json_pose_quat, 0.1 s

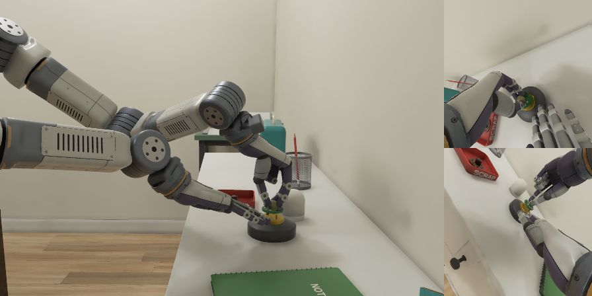R 610 236 11, 18 3 -98, 59 80 14, 30, tips 55 104 75, 27 143 97, 4 153 102, -18 145 97, -40 122 87. L 675 361 71, 0 0 -100, -64 -77 0, 7, tips 15 -36 123, 24 -58 125, 6 -58 124, -10 -42 56, -22 -41 51. Base. Camera 938 -407 318, -43 88 -17, 90 44 0
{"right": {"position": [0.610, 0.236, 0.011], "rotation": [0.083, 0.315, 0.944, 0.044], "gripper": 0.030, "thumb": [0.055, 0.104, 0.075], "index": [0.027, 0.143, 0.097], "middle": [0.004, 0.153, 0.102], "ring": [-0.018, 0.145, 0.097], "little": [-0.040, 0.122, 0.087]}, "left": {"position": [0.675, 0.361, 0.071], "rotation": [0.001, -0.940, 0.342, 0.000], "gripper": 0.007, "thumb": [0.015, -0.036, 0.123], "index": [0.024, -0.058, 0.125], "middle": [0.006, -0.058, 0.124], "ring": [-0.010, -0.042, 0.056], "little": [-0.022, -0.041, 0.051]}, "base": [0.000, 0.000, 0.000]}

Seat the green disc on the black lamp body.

{"right": {"gripper": 0.029, "index": [0.027, 0.144, 0.097], "middle": [0.005, 0.153, 0.101], "ring": [-0.018, 0.145, 0.098], "little": [-0.040, 0.124, 0.084]}, "left": {"position": [0.674, 0.360, 0.068], "rotation": [0.001, -0.938, 0.346, 0.000], "gripper": 0.000, "thumb": [0.016, -0.047, 0.120], "index": [0.023, -0.053, 0.123], "middle": [0.006, -0.053, 0.122], "little": [-0.021, -0.041, 0.051]}}
